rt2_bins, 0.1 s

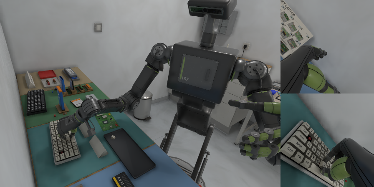R 533 -429 46, -18 -36 -92, 85 -52 3, 6, tips 14 31 125, 16 59 126, 7 44 67, -10 41 60, -21 40 54. L 524 201 433, 33 -93 -17, -92 -35 14, 96, tips 15 12 123, 21 -106 124, 4 -106 125, -13 -107 122, -28 -104 102. Base. Camera 895 165 633, -77 -45 -46, -54 84 8

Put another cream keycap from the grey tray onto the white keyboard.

0 127 128 129 128 128 128 203 129 129 128 128 128 128 128 127 129 128 127 129 128 128 130 128 128 128 128 128 128 0 128 128 128 128 128 128 128 128 128 128 128 128 128 128 128 128 128 128
